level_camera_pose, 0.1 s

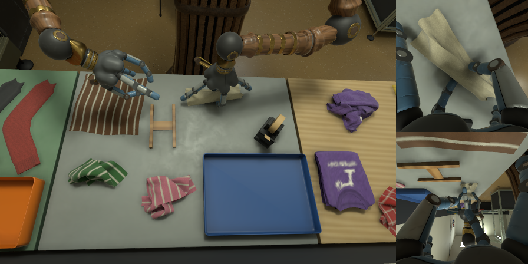R -145 661 446, 77 64 0, 45 -54 71, 27, tips 0 -24 179, 139 0 161, 0 22 179, -140 0 160. L 134 779 488, 1 100 0, -21 0 98, 49, tips 0 34 179, 146 0 158, 0 -34 179, -146 0 158. Base. Camera 800, 6 93 37, 100 -7 0
R464665361577564500545446571027t500500500i500500500m500500500r500500500 L533695372501600500479500598049t500500500i500500500m500500500r500500500 B500500500

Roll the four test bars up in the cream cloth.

Ri501500499m500499500r500499500 L533696372501600500479500598050m501501500
